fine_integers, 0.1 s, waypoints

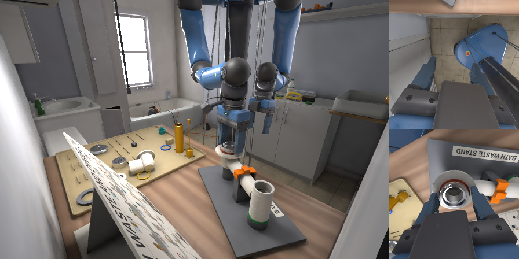R 530 69 992, 0 0 -100, 67 74 0, 66. L 308 155 970, 11 -3 -99, -64 -77 -5, 70. Base. Camera 1064 120 1268, -88 -28 -39, -30 95 -1
52963,6883,99225,11271,29282,-18,6568,30814,15465,97047,-29346,10676,-1839,7000,0,0,0

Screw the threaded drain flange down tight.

52886,6937,99141,10501,29568,-18,5068,30856,15469,97055,-29345,10676,-1840,7000,14,22,3
